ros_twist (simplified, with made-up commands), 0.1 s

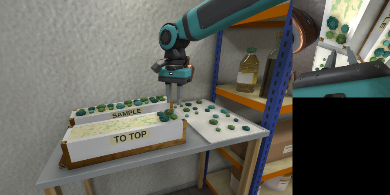R 660 297 140, 0 0 -100, 81 59 0, 32. Camera 184 507 334, 92 -20 -33, -23 -97 -5

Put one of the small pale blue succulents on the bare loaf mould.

twist: {linear: {x: 0.125, y: -0.147, z: -0.133}, angular: {x: 0.02, y: 0.01, z: -0.34}}
gripper: {position: 0.032}
